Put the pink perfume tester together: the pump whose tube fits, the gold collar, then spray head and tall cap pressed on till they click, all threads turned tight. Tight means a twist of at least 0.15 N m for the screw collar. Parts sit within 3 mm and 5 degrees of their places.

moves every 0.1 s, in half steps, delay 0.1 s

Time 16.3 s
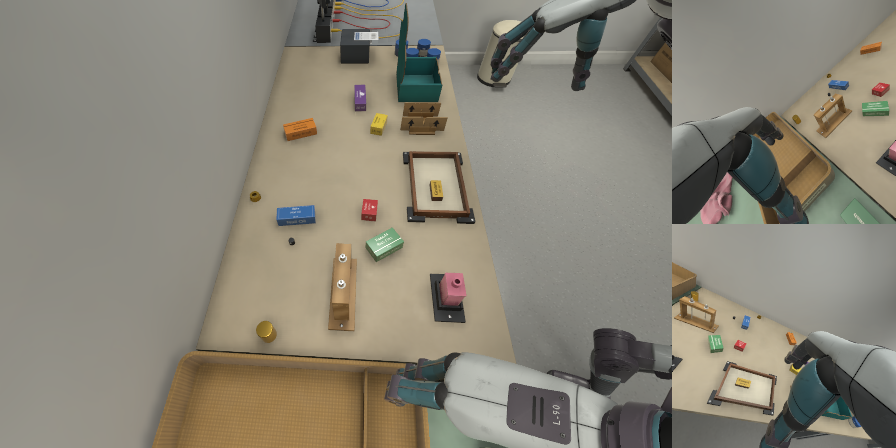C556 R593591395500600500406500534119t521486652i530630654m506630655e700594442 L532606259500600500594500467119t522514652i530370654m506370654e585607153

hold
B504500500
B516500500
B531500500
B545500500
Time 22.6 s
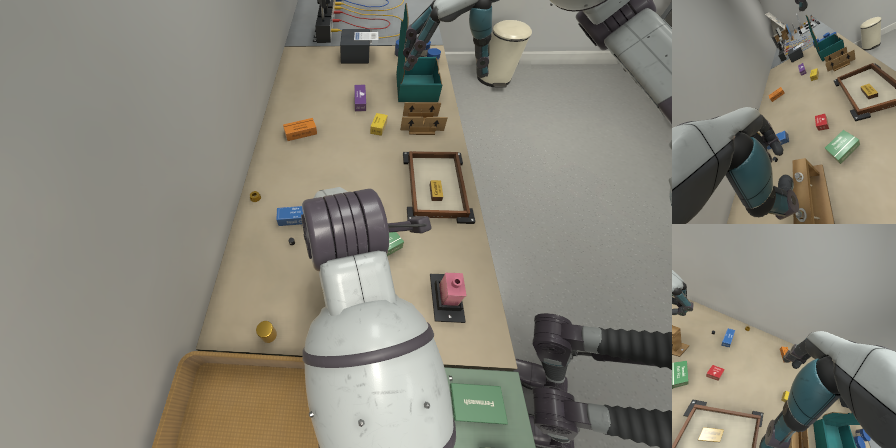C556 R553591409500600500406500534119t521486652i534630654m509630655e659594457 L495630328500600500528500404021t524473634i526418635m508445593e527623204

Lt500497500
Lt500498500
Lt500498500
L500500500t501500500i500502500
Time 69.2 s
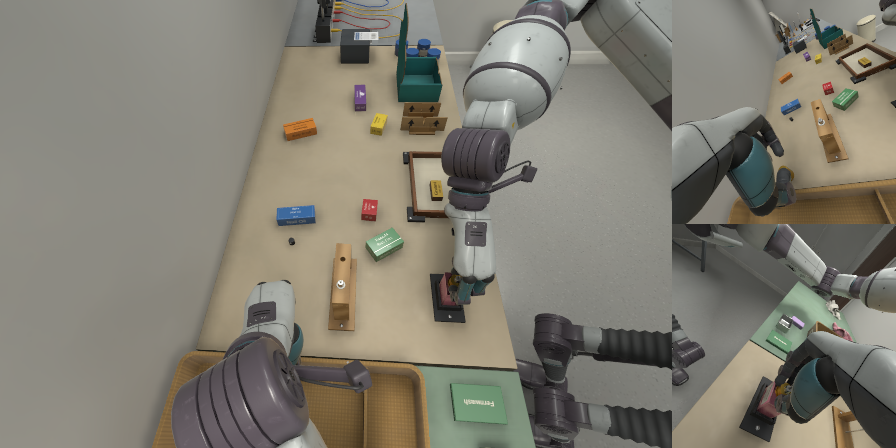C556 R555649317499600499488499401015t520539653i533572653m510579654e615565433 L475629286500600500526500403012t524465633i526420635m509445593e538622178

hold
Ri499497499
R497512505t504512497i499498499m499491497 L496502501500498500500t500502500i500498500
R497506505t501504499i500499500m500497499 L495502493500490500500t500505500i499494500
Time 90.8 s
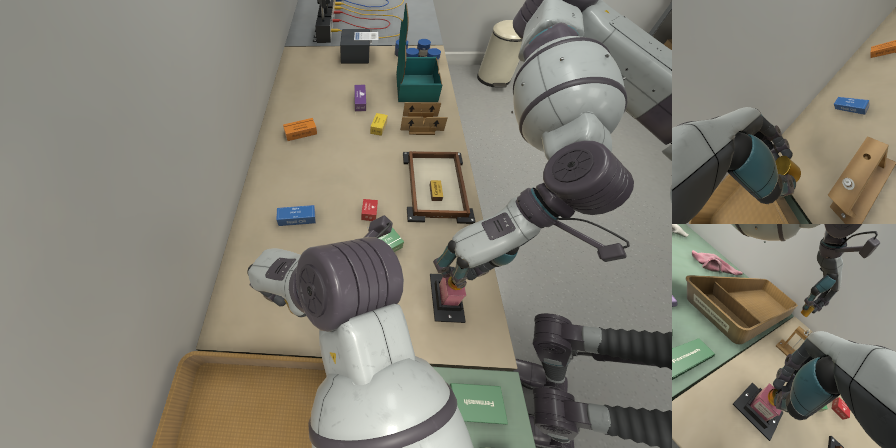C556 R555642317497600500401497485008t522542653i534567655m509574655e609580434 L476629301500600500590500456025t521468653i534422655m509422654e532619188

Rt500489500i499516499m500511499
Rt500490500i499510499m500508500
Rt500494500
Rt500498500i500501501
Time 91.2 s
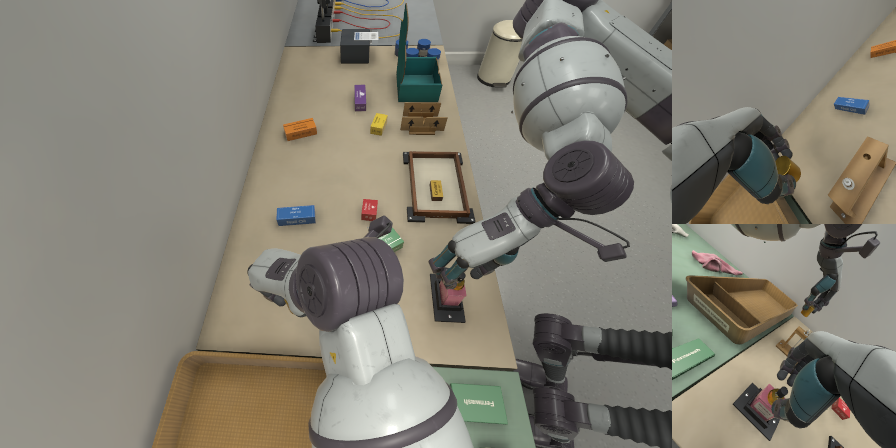C556 R555641317497600500401497485035t522530653i533585654m509586654e609580434 L476629301500600500590500456025t521468653i534422655m509422654e532619188

hold
Rt500501500
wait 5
R500498500
R500492500
R500482500e506484501
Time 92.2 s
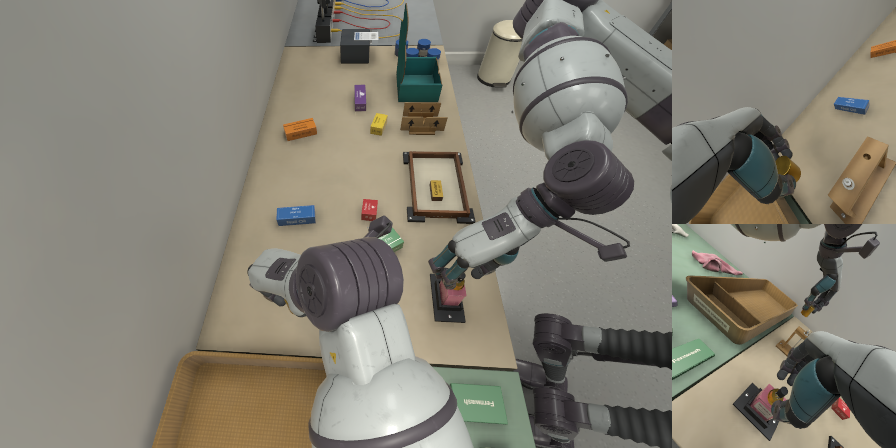C556 R555641317497600500401497485036t522530653i533586655m509586654e609580434 L476629301500600500590500456025t521468653i534422655m509422654e532619188

R498470502500500498500e510476498
R495464505
R493470505501500496500
R493480505501500496500
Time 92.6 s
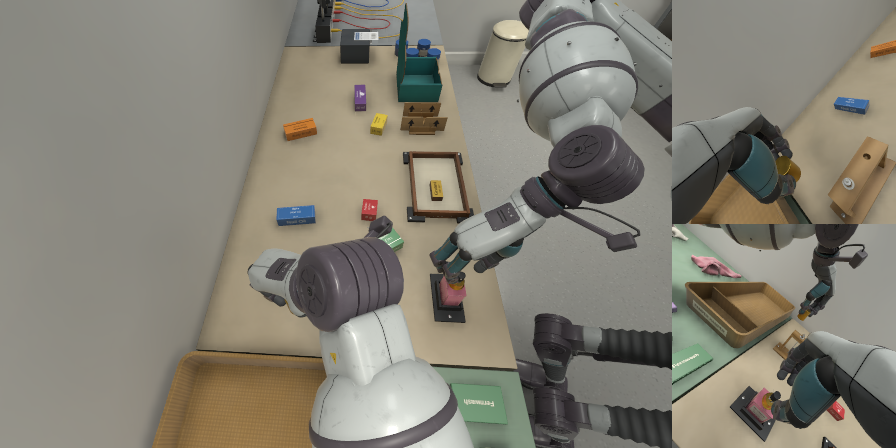C556 R554635318498600500401498485036t522530653i533586655m509586654e610576434 L476629301500600500590500456025t521468653i534422655m509422654e532619188

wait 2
R500500500
hold
Ri500501500
Rt500495501i500507501m499495497
Rt499482503i496521503m498480484
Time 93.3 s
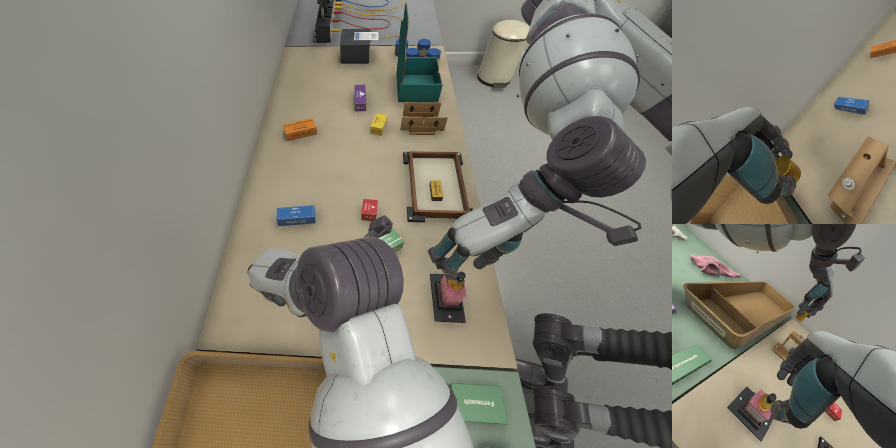C556 R553633318500600500401500485036t522530653i533586655m509586654e611574434 L476629301500600500590500456025t521468653i534422655m509422654e532619188

Rt500468501i493532501m498472464
Rt500465498i493533497m500477452
Rt501473496i493523495m501489458
Ri494512496m501497480 Lt500493499i499505498m500503499
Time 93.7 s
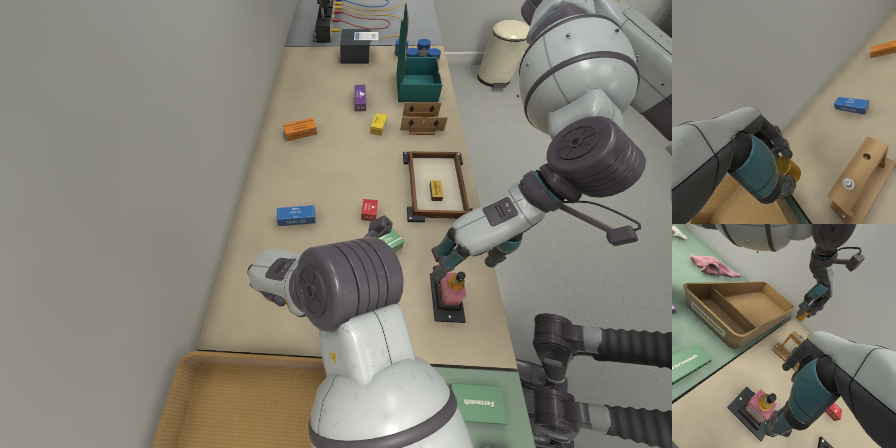C556 R553633318500600500401500485067t521501655i527618656m507558618e611574434 L476629301500600500590500456025t521468653i534422655m509422654e532619188

Rm501497491
Rm500499495
hold
hold
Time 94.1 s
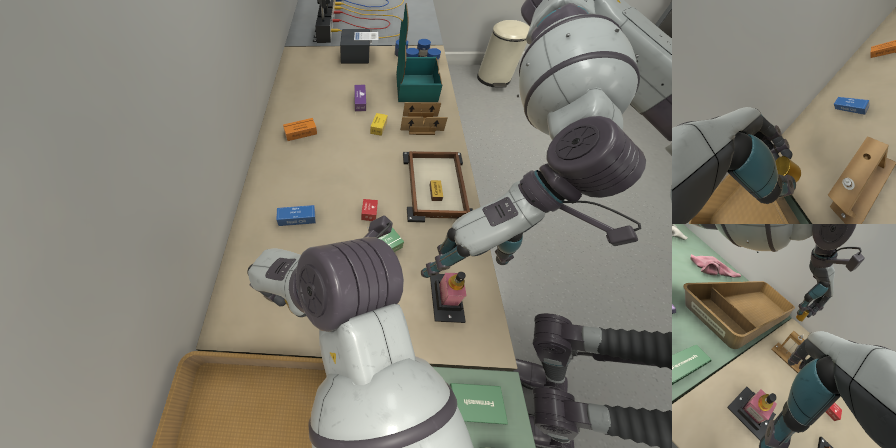C556 R553633318500600500401500485085t522486652i521630653m508554595e611574434 L476629301500600500590500456025t521468653i534423654m509422654e532619188

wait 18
Lt502491498i499503499
hold
hold
hold
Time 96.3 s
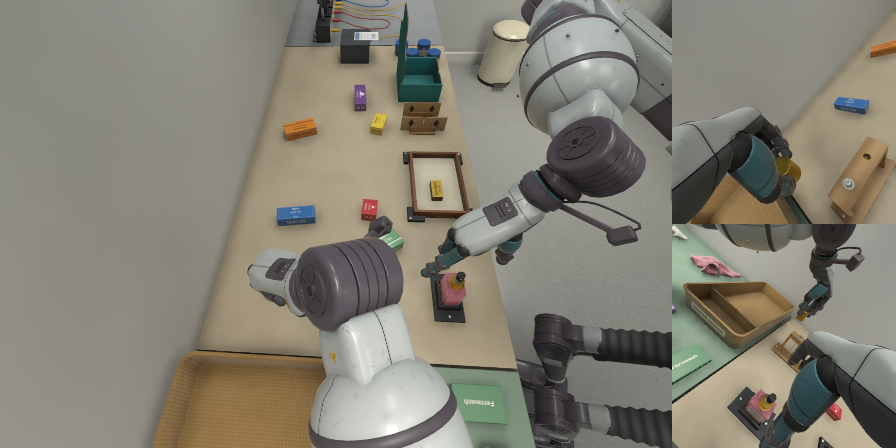C556 R553633318500600500401500485086t522486652i521630652m508554593e611574434 L476629301500600500590500456025t521468653i533422654m509422654e532619188

hold
Lt500493499m500504499
hold
hold
hold
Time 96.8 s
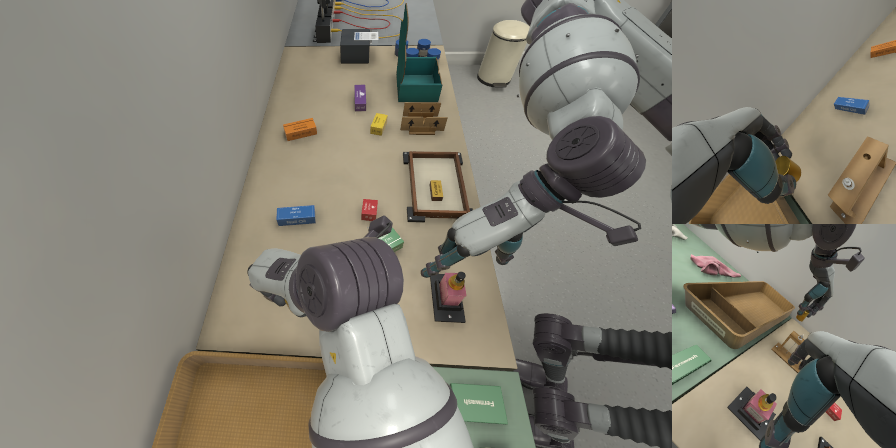C556 R553633318500600500401500485086t522486652i521630652m508554593e611574434 L476629301500600500590500456025t522468653i533422654m509422654e532619188

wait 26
Lt499492498
hold
hold
hold
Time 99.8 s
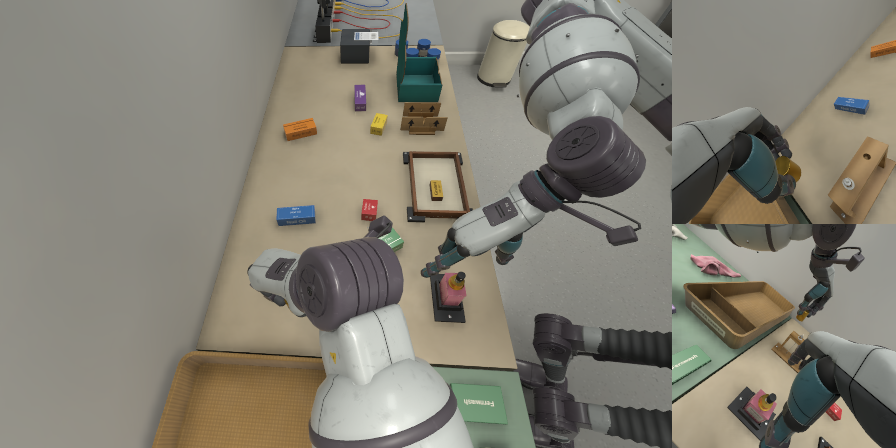C556 R553633318500600500401500485086t522486652i521630652m508554593e611574434 L476629301500600500590500456025t521468653i533422654m509422655e532619188

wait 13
Lt501492498
hold
hold
hold
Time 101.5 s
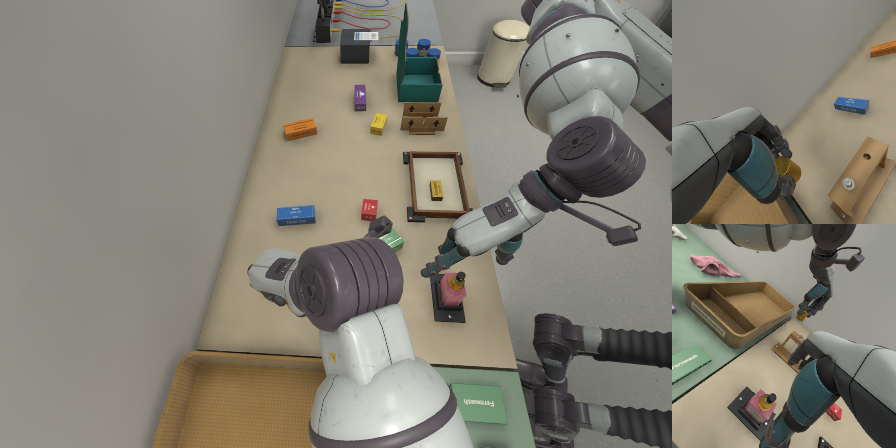C556 R553633318500600500401500485086t522486652i521630652m508554593e611574434 L476629301500600500590500456025t521468653i533422654m509422655e532619188

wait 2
R500504500t500503501i500490502
R500506500t500506501i500486502
R500508500t500510501i500485501
R500508500t500511500i500488500
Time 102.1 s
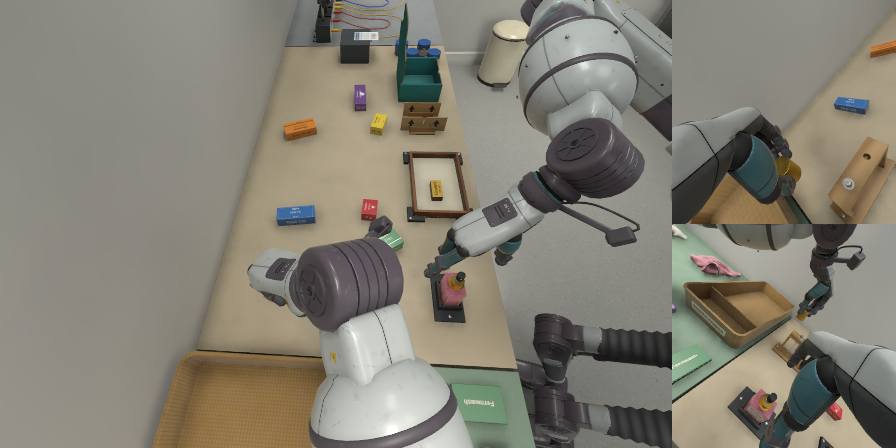C556 R553634318500600500401500485078t522489653i521621654m508554593e611575434 L476629301500600500590500456025t521468653i533422654m509422655e532619188

R500510500t499511500i500489500
R500510500t499510500i500489497
R500510500t500510500i501489491
R500510500t500510499i502490486
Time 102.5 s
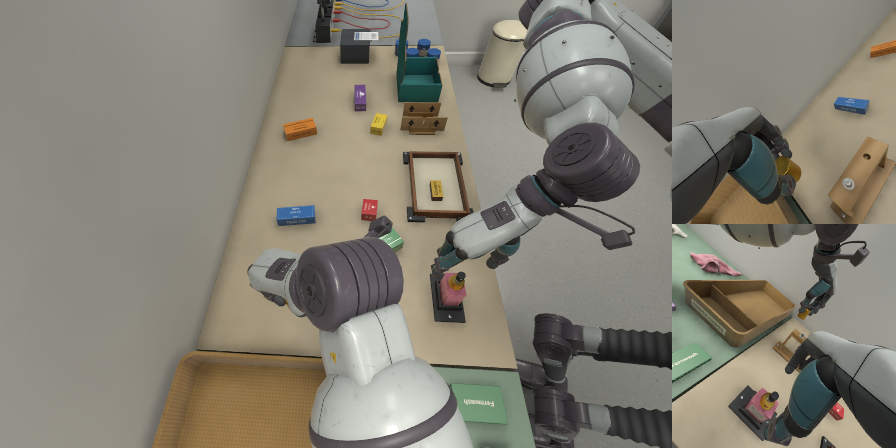C556 R553636318500600500401500485057t521503653i521605654m508554593e610576434 L476629301500600500590500456025t521468653i533422654m509422655e532619188

R500510500t501510493i503491484
R500510500t502512486i502492490
R500510502t502511482i501491495 Lt502492499i500503500m500505498
R500510502t501509486i501490499
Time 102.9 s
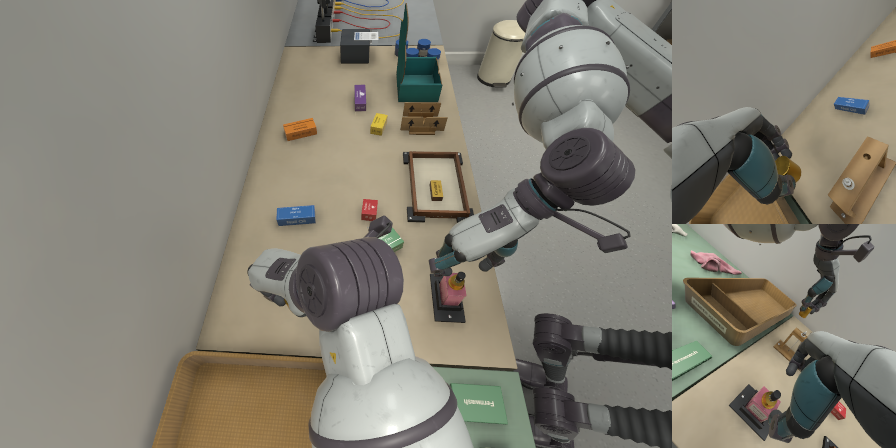C556 R553638318500600500401500485036t523517647i525591636m508554593e610577434 L476629301500600500590500456025t521468653i533422654m509422655e532619188

R500508500t500508493i501489500
R500506500t500509498i501490500
R500504500t500508500i500495500
Rt500506500i500496500
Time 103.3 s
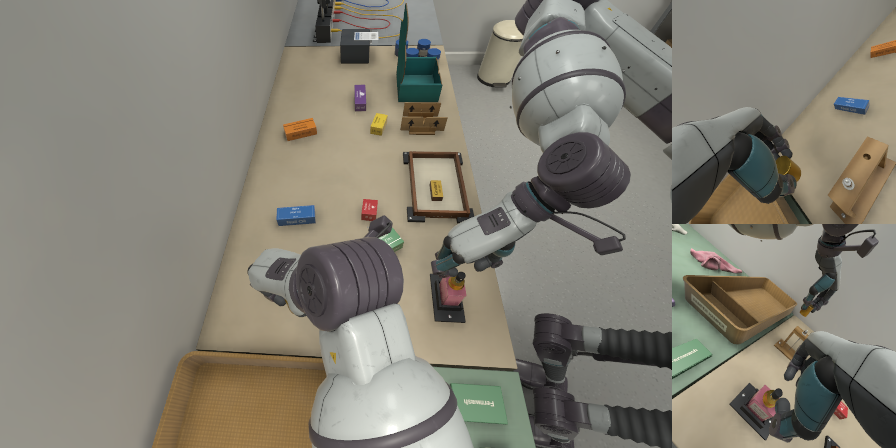C556 R553640318500600500401500485018t524528633i526579636m508554592e609579434 L476629301500600500590500456025t522468653i534422655m509422655e532619188

Rt500507500i500498500
Rt500508500
Rt501502498i501495497m500500499
Rt500498500i500500499m500500501 Lt499493499i499504499
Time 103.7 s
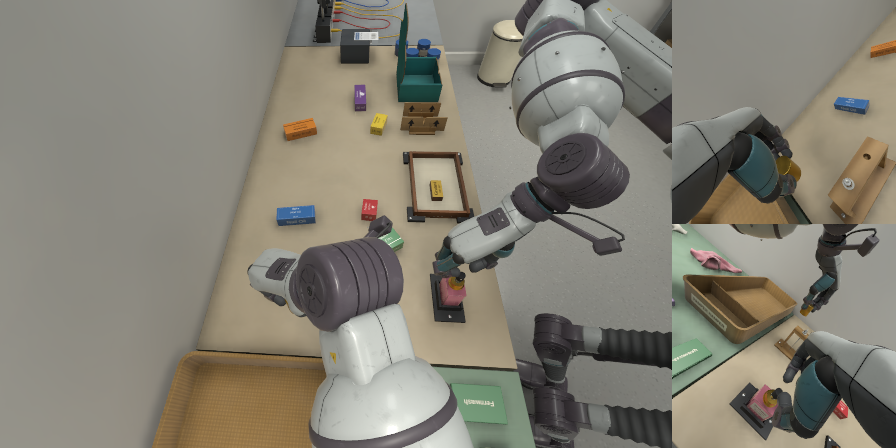C556 R553640318500600500401500485007t524538634i526575636m508554592e609579434 L476629301500600500590500456025t522468653i534422655m509422655e532619188

Rt501500500i500499500
Rt500503501i500497502
Rt500505500
Rt500506500i501495500
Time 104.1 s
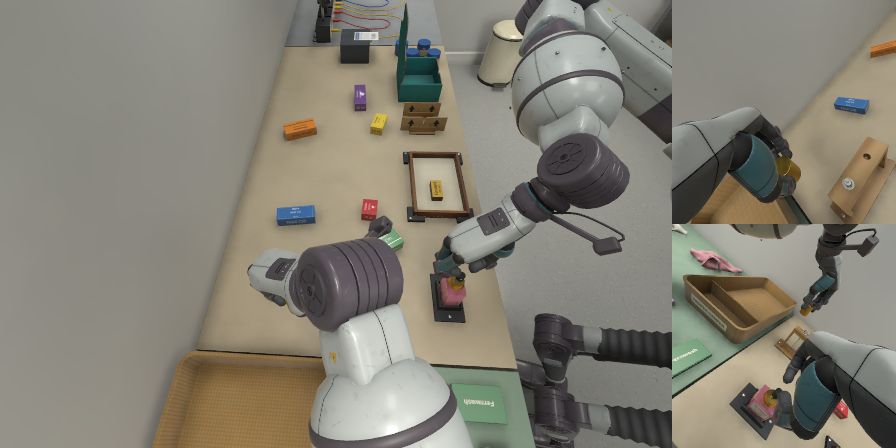C556 R553640318500600500401500485005t524538633i527573635m508554593e609579434 L476629301500600500590500456025t521468653i533422655m509422654e532619188

Rt500505500i501494500
Rt500504500
Rt500504500
Rt500504500
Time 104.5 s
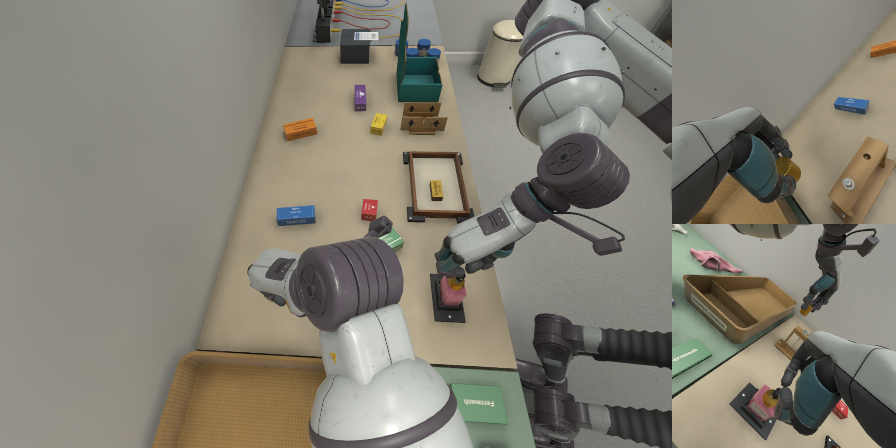C556 R553640318500600500401500485000t524545634i528567636m508554593e609579434 L476629301500600500590500456025t521468653i533422655m509422654e532619188

R500502500t500504500
R502508500t500505500
R502514500t501504497i501495497m500500498e497502496
R500520500t501505496i501493496m501499496e498502498
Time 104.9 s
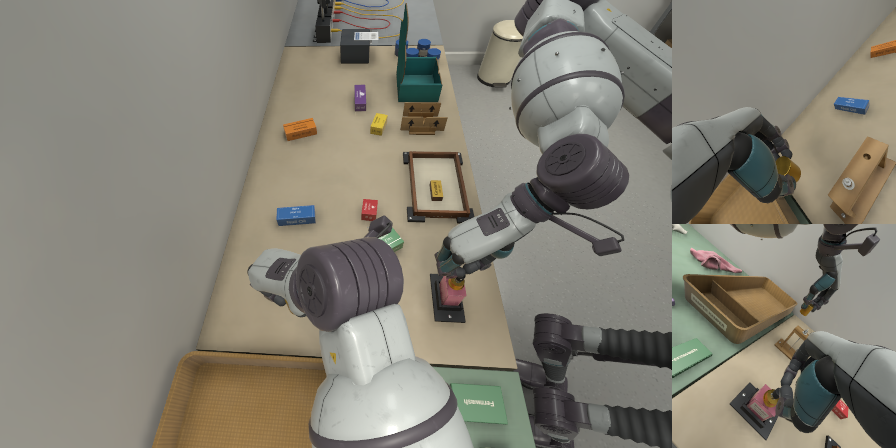C556 R553641318500600500401500485000t524549634i528566636m508554593e609579434 L476629301500600500590500456025t521468653i533422655m509422654e532618188

R500522500t500501498i500497498e496510499
R500524500m500500496 Lt501492498i500503499
R500526500t500501500i500499500m500500496
R500530502t501508497i501493497
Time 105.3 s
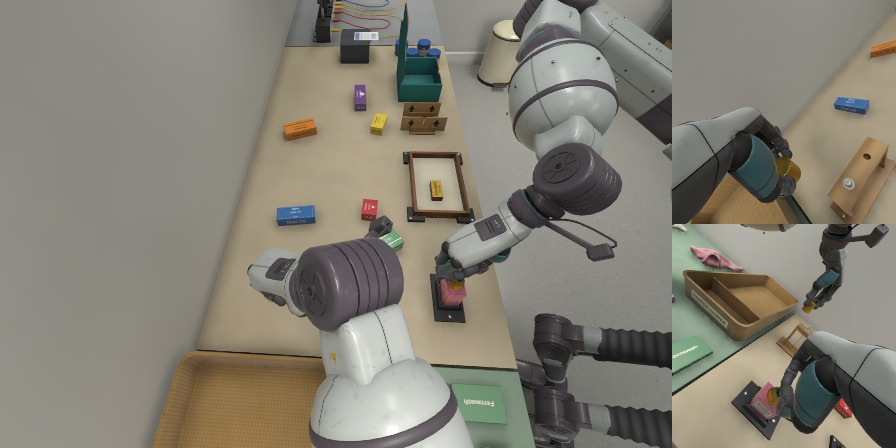C556 R553644318499600500401499485000t524549632i528564634m509554589e609580434 L476629301500600500590500456025t521468653i533422655m509422654e532618188

R500536502t502515493i503486493m500500497
Rt503519491i504482490m500500496
R500534502
Ri503483492m500500496
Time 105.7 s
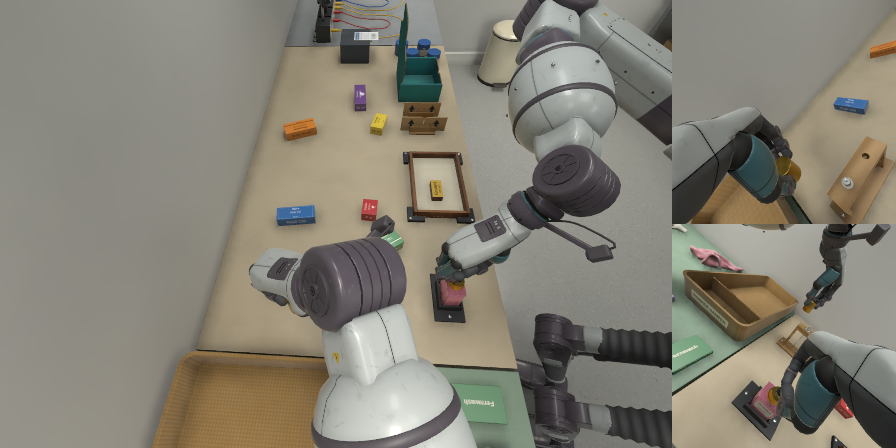C556 R553645318499600500401499485000t524549631i528564632m509554585e609582434 L476629301500600500590500456025t521468653i534422654m509422654e532619188

Rm500501497
R500532502t503518493i503485493m500501497 L496500503t501491498i499504499
R500524502t502515494i502487494m500501498 L503494504t501488498i499505499m500506498
R500514502t502514495i502488495m500501498 L513486504
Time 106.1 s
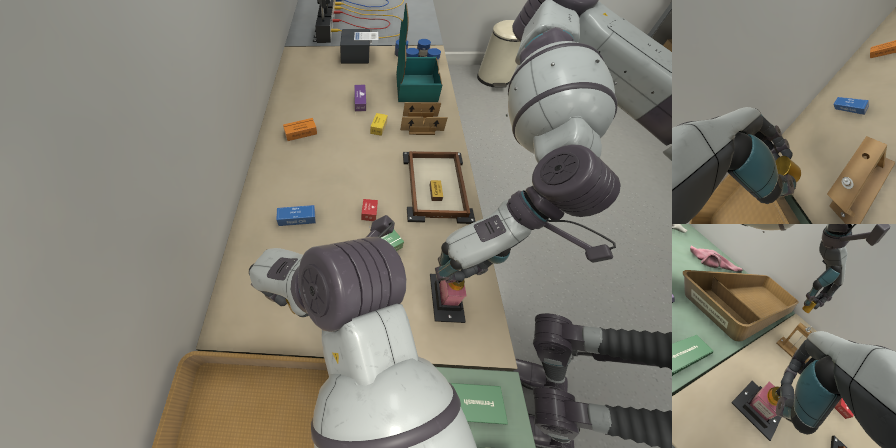C556 R553645318499600499401499485000t524549631i529564632m509555580e609582434 L476629301500600500590500456025t521468653i534422654m509422654e532618188

R500502502t502512495i502489495 L538482508t501487497i499506498m500507497
R500488502i502490496 L565482513m499508497
R502458510t502511495e519470505 L591482519e500486498
R504432524t502510495i502491495 L605482520t501487497i499506498e498482500
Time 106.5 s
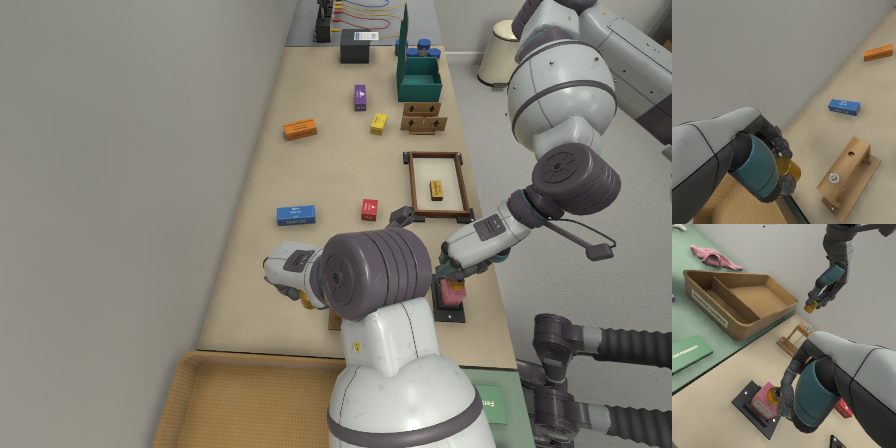C556 R553644318500600500401500485000t524550632i528563634m509556578e609581434 L484626303500600500590500456025t521467653i534422654m509422654e532617188

R513438561i502491495 L613480521t501485497i499507498m500508497
R517464599 L614482523498502498500t501483496i499508498m500509497
R517482621e628532571 L612484525t501482496
R518492625e633536562 L610484526
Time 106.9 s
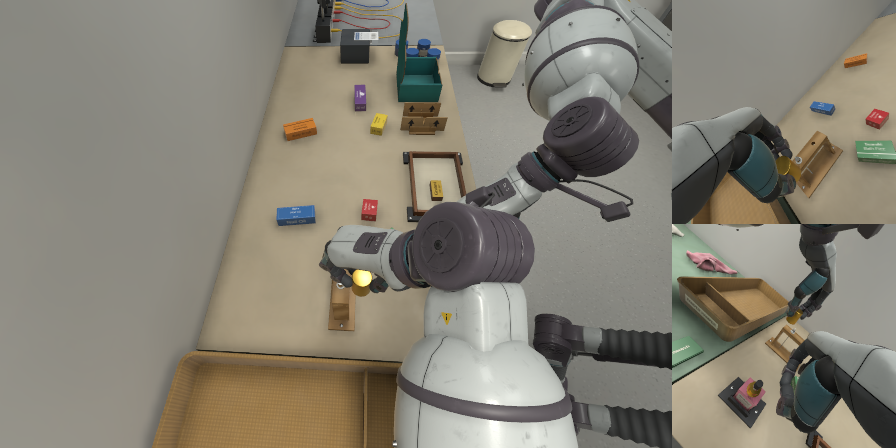C556 R556632330500600500401500484000t524550633i530563634m509556578e624578443 L507622307499600500590501456024t521467653i534423654m509423654e531614190

R519494621e633536552 L612482523m499510496e485458531
R520492616t501505497i499496498m500501498e627538541 L613482521500502498500e492422522
R518492606t500501499i498500500m500501497e611534529 L613484521e494408523
R516494593t500499500i498501501m500500501e591530519 L609488522e495408531
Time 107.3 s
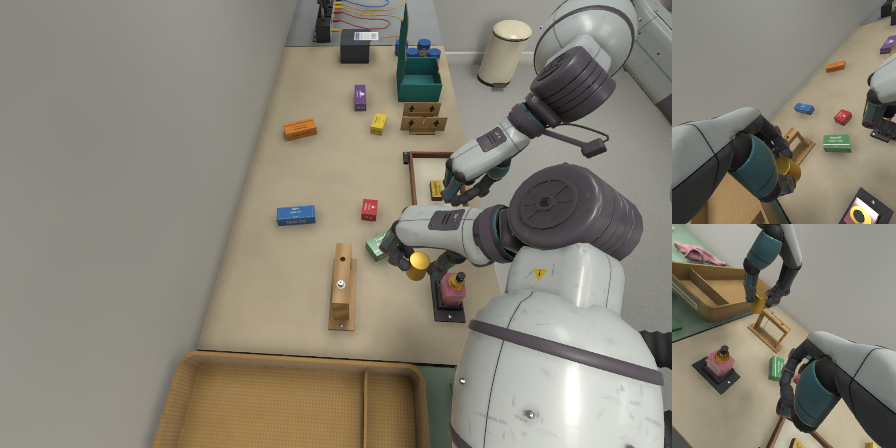C556 R560630356500600500401500484000t524550633i530563634m509556578e653586454 L531618312499600500589501455024t521467653i534422654m509423655e529605196

R509498565i499501500m500499505e563520509 L594504518e499424529
R505498540m500498506 L574518516e500436524
R501500516m500499505 L544526507e502464514
R499500504m500499503 L519524503e499494506
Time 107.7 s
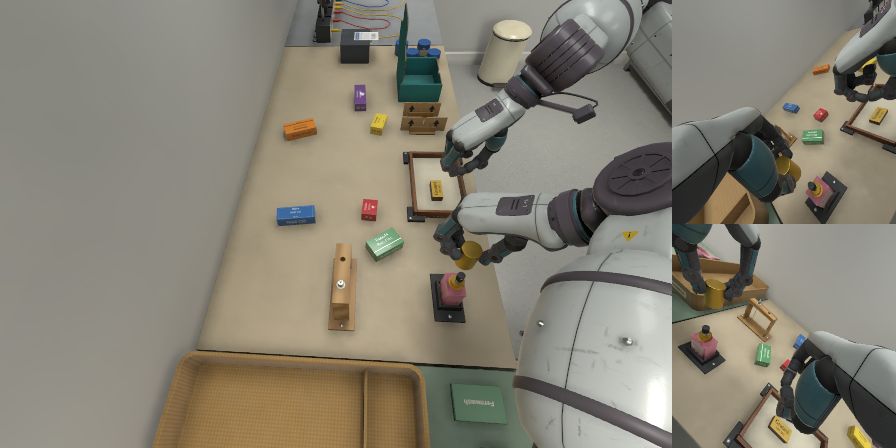C556 R562629371500600500401500484000t524548633i528565635m509555581e668591457 L552619316499600500589501455024t521467653i534423654m509423655e529588201

Rm500500502 L504514499t501485497i499507498m500508497
Rm500500502 L498506500t501488497i499506498m500507497
Ri500499500
Rt500502500
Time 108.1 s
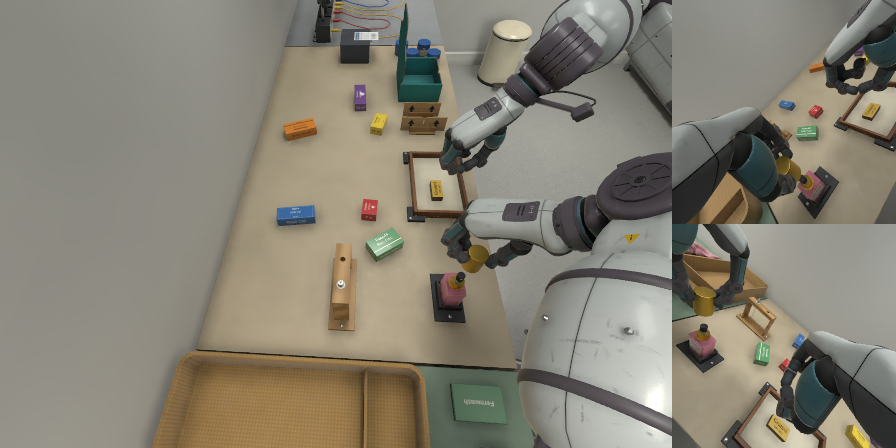C556 R562629372500600500401500484000t524548633i528565635m509554584e668591457 L554622317500600500589500455024t521467653i534423654m509423655e528588202

Lt501487497
L500500500
Rt501501499i500498499
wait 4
L500498500
hold
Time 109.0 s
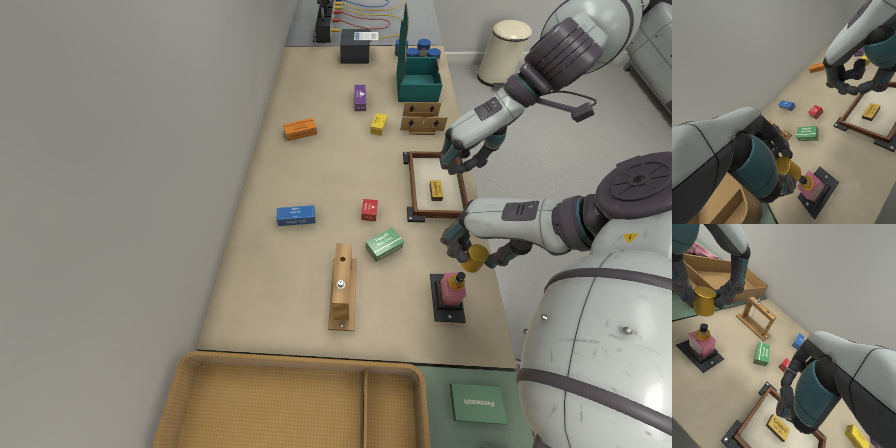C556 R562629372500600500401500484000t524548633i528565635m509554585e668591457 L554622317500600500589500455024t521468653i534423654m509423654e528588202

hold
hold
L498510500
L498520500
L496538499
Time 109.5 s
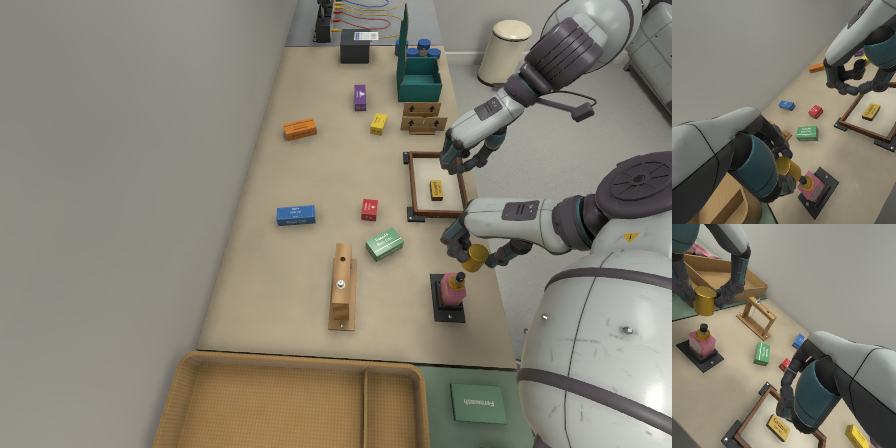C556 R562629372500600500401500484000t524548633i528565635m509554585e668591457 L554623317500600500589500455024t521468653i534423654m509423654e528588202

L494550499
L496556499
L498552498
L500540498
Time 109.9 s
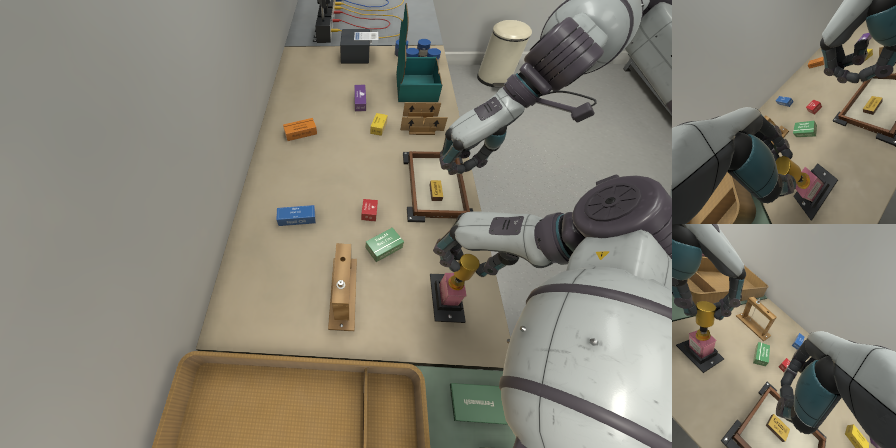C556 R562629372500600500401500484000t524548633i528565635m509554585e668591457 L553632317500600500589500455024t521468653i534423654m509423654e528595201

L500526500e499512496
L500512500e502498500
Le502496498
hold
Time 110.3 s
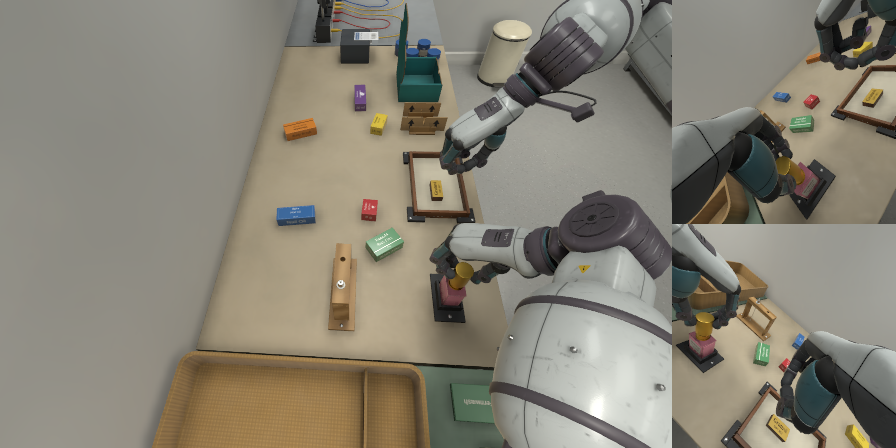C556 R562629372500600500401500484000t524548633i528565635m509554585e668591457 L553639316500600500589500455024t521468653i534423654m509423654e527598201

hold
hold
L500506500
L500512502
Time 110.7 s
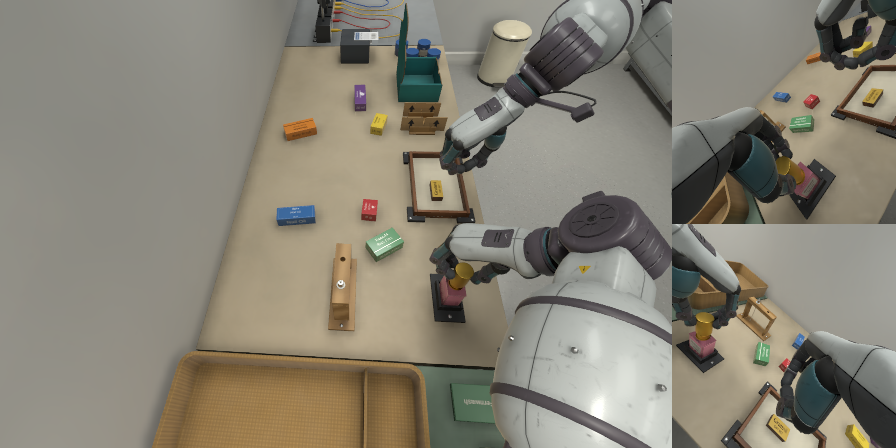C556 R562629372500600500401500484000t524548633i528565635m509554585e668591457 L553639316500600500589500455024t521468653i534423654m509423654e528598200

L500514500
L500512500
L502512500t501485497m500508497
Lt502484496i498507498
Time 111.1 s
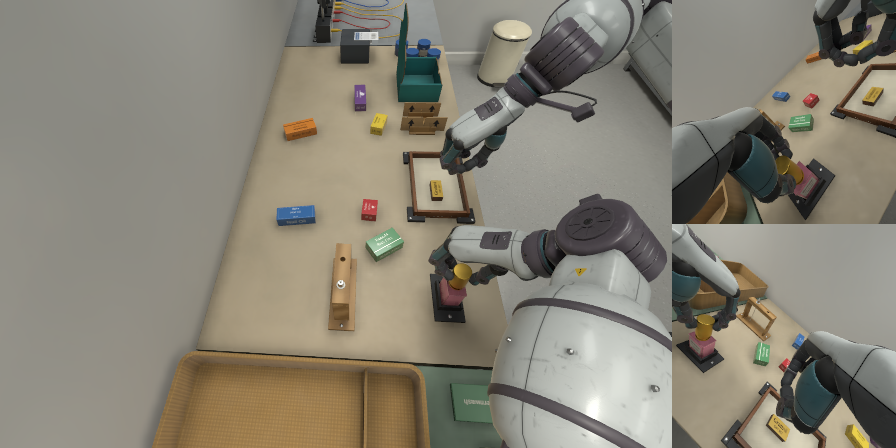C556 R562629372500600500401500484000t524548633i528565635m509554585e668591457 L553640317500600500589500455024t521467653i534423654m509423654e527599200

Lt502482496i498508498m500510496
Lt502485496i499507498m499508496
L500500500t501490498i499504499m499505498
L500502500t500497500i500501500m500502500
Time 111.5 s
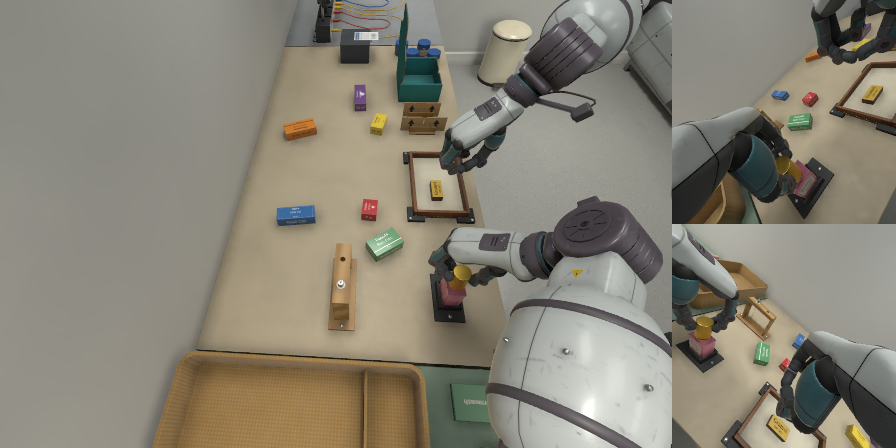C556 R562629372500600500401500484000t524548633i528565635m509554585e668591457 L553642317500600500589500455024t522467653i534422654m509423654e527600201

L500506500t499500500i500499500m501500500
Lt500501500m501499500
Li500499500m500499500
Lt500500499i500499500m500498500
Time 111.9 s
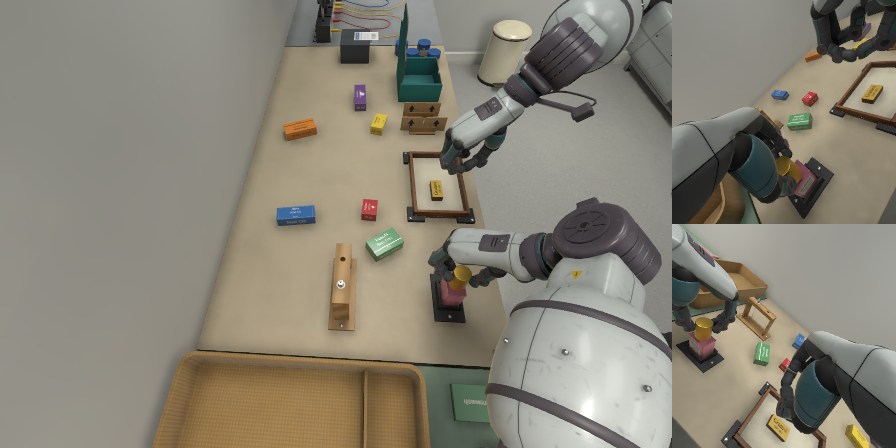C556 R562629372500600500401500484000t524548633i528565635m509554585e668591457 L553642317500600500589500455028t521470654i534421655m510422655e527600201

L500498500t500502500i500497500m500497500
L500492500t500506500i500492500m500490500
L500484500t500507500i500491500m500490500
L500472500t500504500i500493500
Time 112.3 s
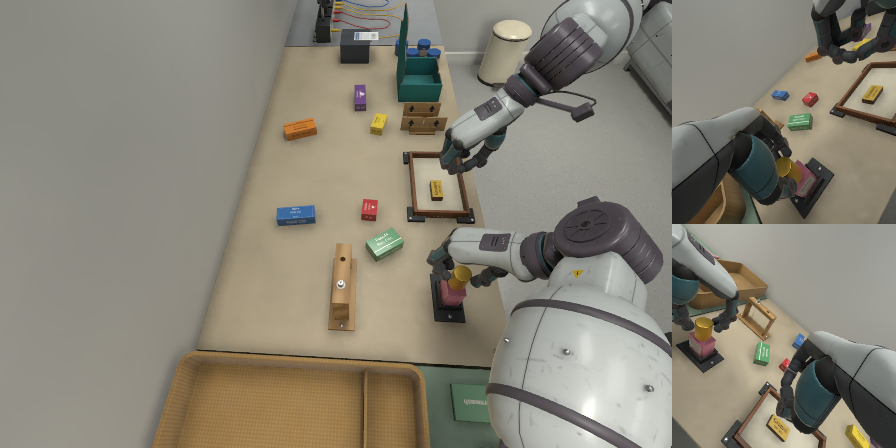C556 R562629372500600500401500484000t524548633i528565635m509554585e668591457 L553641317500600500589500455037t521473653i534416655m510415655e527600201

L502464500t500500499
L506470499t500498500
L508480497
hold
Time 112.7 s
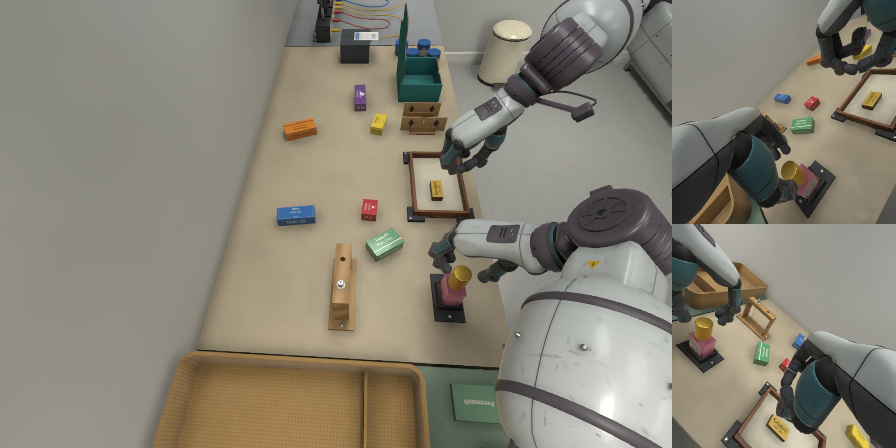C556 R562629372500600500401500484000t524548633i528565635m509554585e668591457 L554635316500600500589500455044t522475653i534411655m510410655e528596201

hold
hold
Lt500496500i500503500m500504500
Lt500495500i500505500m500506500
Lt500495500i500505500
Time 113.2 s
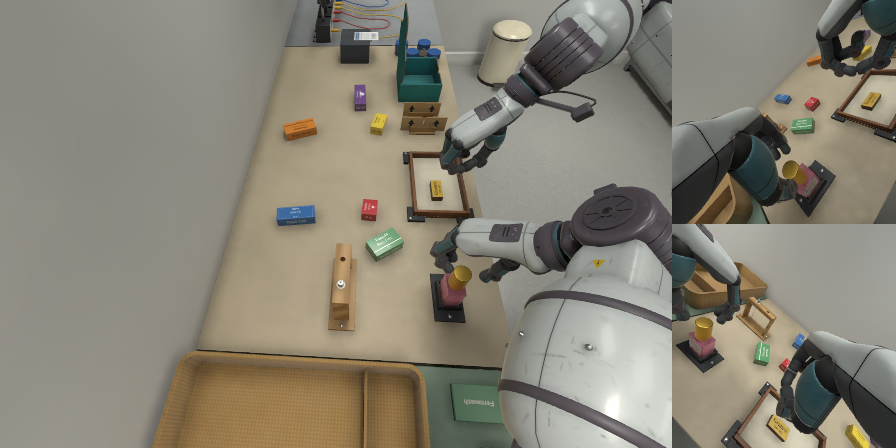C556 R562629372500600500401500484000t524548633i528565635m509554585e668591457 L554634316500600500589500455042t522473653i534411655m510411655e528596201

Lt500496500i500505500m500506500
Lt500496500i500505500m500506500
Lt500496500i500505500m500506500
Lt500496500i500505500m500506500
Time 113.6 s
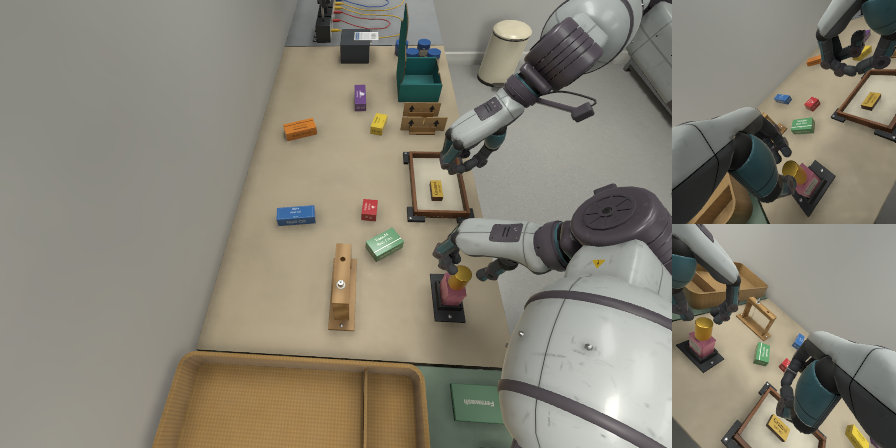C556 R562629372500600500401500484000t524548633i528565635m509554585e668591457 L554634316500600500589500455029t522468653i534418655m510419655e528596201

Lt500496500i500505500m500506500
Lt499496500i500505500m500506500
Lt499495500i500505500m500506500
Lt500495500i500505500m500506500
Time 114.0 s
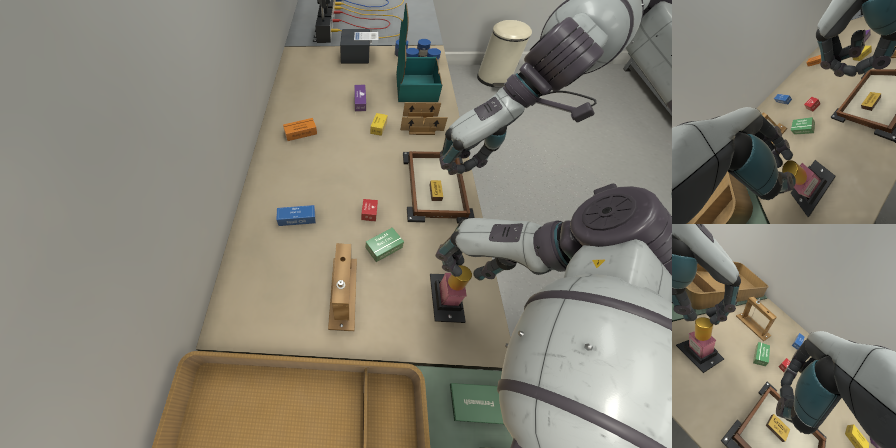C556 R562629372500600500401500484000t524548633i528565635m509554585e668591457 L554634316500600500589500455017t522463653i534424655m510426655e528596201

Lt500495500i500505500m500506500
Lt500495500i500506500m500506500
Lt500495500i500506500
Lt500495500i500506500
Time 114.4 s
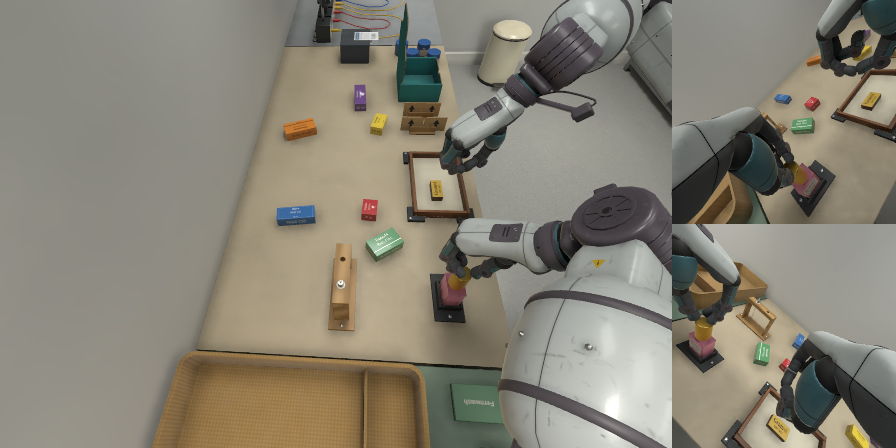C556 R562629372500600500401500484000t524548633i528565635m509554585e668591457 L554634316500600500589500455005t521457653i534430655m510434655e528596201

Lt500495500
L500504500t500495500
L500512500t500496499i499502499m499502499
L500520500t501490496i498505498m499505497
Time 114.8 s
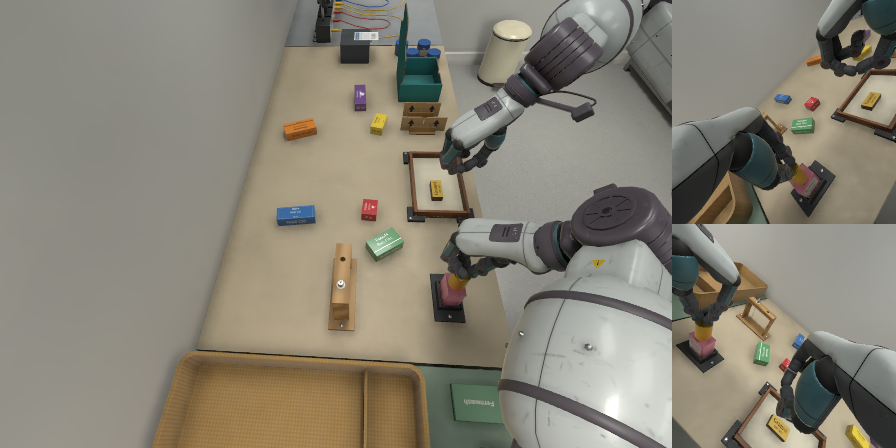C556 R562629372500600500401500484000t524548633i528565635m509554585e668591457 L554635316500600500589500455000t522451654i534436655m510436655e528596201

L500524500t501487495i498506497m499506496e500508498
L500528500t503476490i497511495m499510494
L500536500t504471487i497513494m498512493
L498538500t504472488
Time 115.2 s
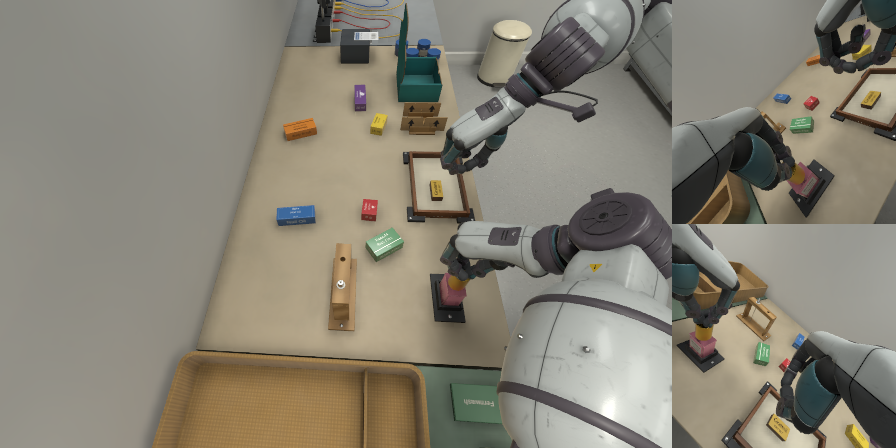C556 R563629372500600500401500484000t524548633i528565635m509554585e668591457 L554636316500600500589501455000t521450653i533437654m509438653e528597201

L496540501
hold
Lm502507496
hold
